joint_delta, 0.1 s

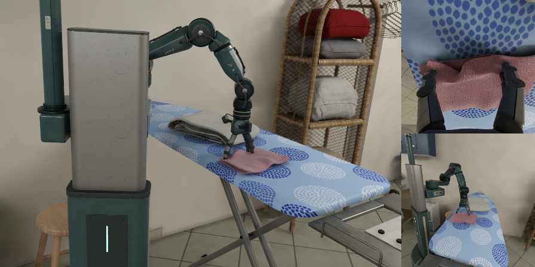R joints 18 78 53 94 1 33 -45, 157 -404 922, 0 0 -100, 62 -78 0, 106, tips 0 -62 123, 10 62 123, -10 62 123. Torso joints 789. Camera -1167 -163 1385, 95 -8 -29, -6 -100 6

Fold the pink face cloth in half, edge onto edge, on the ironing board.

R499502479507501514498483t500511500i500488500m500487500
